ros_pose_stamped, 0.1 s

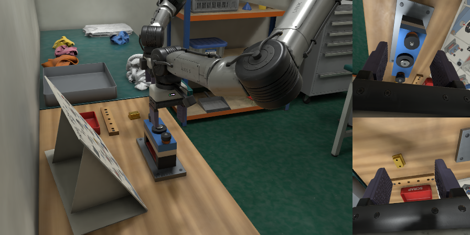R 284 -278 166, 0 0 -100, 13 99 0, 70. L 375 43 184, 0 0 -100, 100 -5 0, 70. Base. Camera 746 820 633, -40 -79 -46, -89 45 2
right_pose: {position: {x: 0.2839, y: -0.2776, z: 0.1663}, orientation: {x: 0.063, y: 0.998, z: -0.002, w: 0.000}}
right_gripper: {position: 0.0700}
left_pose: {position: {x: 0.3753, y: 0.0431, z: 0.1844}, orientation: {x: 0.725, y: 0.689, z: -0.001, w: 0.001}}
left_gripper: {position: 0.0700}
base: {forward: 0.0000, left: 0.0000, turn_left: 0.000}

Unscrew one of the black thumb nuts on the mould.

right_pose: {position: {x: 0.2842, y: -0.2779, z: 0.1665}, orientation: {x: 0.063, y: 0.998, z: -0.002, w: 0.000}}
left_pose: {position: {x: 0.3764, y: 0.0401, z: 0.1724}, orientation: {x: 0.826, y: 0.563, z: -0.002, w: 0.001}}
left_gripper: {position: 0.0500}
